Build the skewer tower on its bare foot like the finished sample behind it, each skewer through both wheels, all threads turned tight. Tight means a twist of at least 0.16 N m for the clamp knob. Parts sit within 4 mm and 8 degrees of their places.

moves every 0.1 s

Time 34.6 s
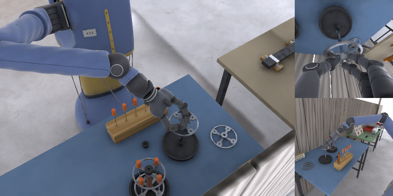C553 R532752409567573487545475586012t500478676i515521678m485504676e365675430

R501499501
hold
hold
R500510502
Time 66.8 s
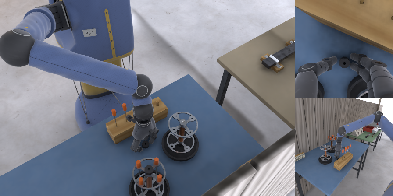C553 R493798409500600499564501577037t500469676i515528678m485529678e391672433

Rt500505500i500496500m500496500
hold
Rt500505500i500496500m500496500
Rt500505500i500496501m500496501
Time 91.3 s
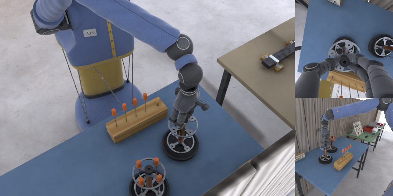C553 R533750410501600500427501432022t500477676i515520677m485523678e432640477

R500499501501555501500i500496499m500493498
R500499501501555501500t500507498
R500499501500555501500
R500498502500555501500
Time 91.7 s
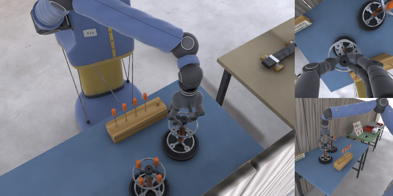C553 R532750409501600500400501507021t500477676i515520677m485522678e430645469

R500499502500555501500m500495498
R500499502501555501500
R500499502501555501500
R500499502501555501500
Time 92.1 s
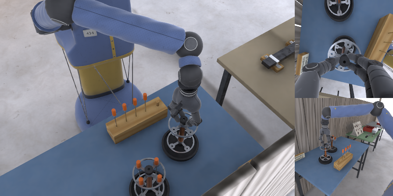C553 R532750409501600500437500577021t500477676i515519677m485521677e429652460

R500499502500555501500
R500499502500555501500
R500499502501554501500
R500499502501553501500
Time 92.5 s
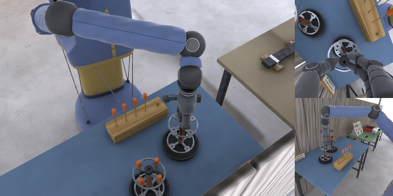C553 R532750409501600500512499599021t500477676i515519677m485521677e428660453

R500499502501551501500
R500499503501549501500e505510494
R501499502500548501500e505504500
R501499503500548501500
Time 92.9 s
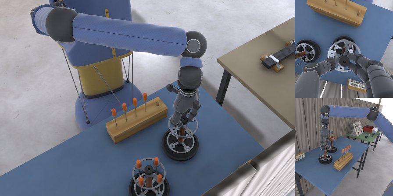C553 R532750409501600501569499573021t500477676i515519677m485521677e428663450

R501499503500548500500
R501499502501548500500
R501499502501548500500
R501499502500548500500
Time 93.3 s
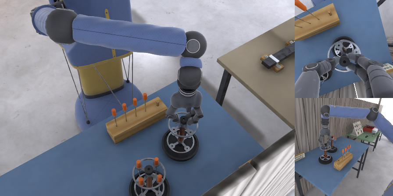C553 R532750409501600501600499501021t500477676i515520678m485521677e428665449

R501499502500548500500
R501499502500548500500
R501499502500548501500
R501499502500539500500t500504499i500498500m500498500
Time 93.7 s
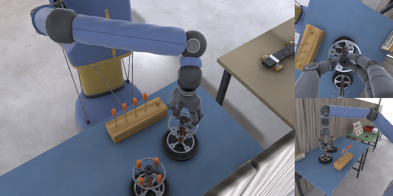C553 R532750410501600500582500442021t500477676i515520678m485521677e428664449

R501499501500520500500t500501500i500499500m500499500
Rt500499500i500501500m500501500
R501499501500501500500t500497500i500503500m500503500
Rt500496500i500504500m500504500
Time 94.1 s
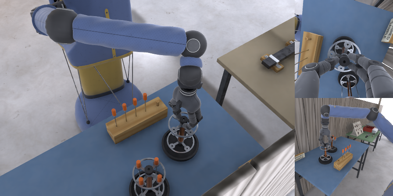C553 R532750410501600500570500428025t500475677i515522678m485523678e428664449

Ri500504500m500504500
Ri500504500m500502500
Rt500499500m500501500
Ri500502500m500501500
hold
Ri500501500
hold
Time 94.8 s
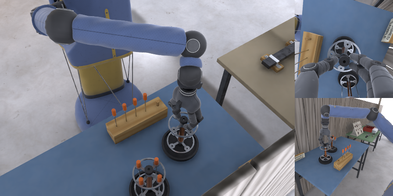C553 R532750410501600500570500428032t500472677i515526678m485527678e427664449

hold
R500499502500478500500e504489510
R500499501500457500500
R500498502499448499500e504484515
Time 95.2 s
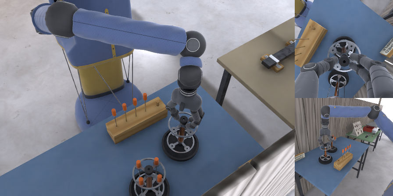C553 R532750410501600501592500462032t500472677i515527678m485527678e428660453

R500499501499446499500
R500498500499446499500
R501499500500446500500e506487516
R501500501500445500500
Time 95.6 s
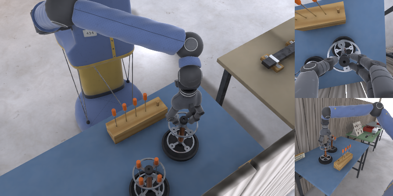C553 R532750409501600501595499531032t500472677i515527678m485527678e429654459

R501498501499445499500
R500498501499446499500e504486517
R500498501499446499500
R501498502499446499500
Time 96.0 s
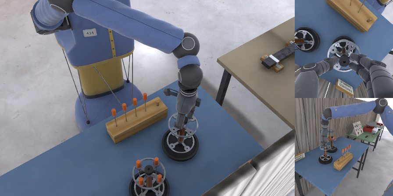C553 R532750409500600501543499590032t500472677i515527678m485527678e430646467

R501499501500446499500
R501499501499446499500e507489518
R501499501499446499500
R501498502499446499500
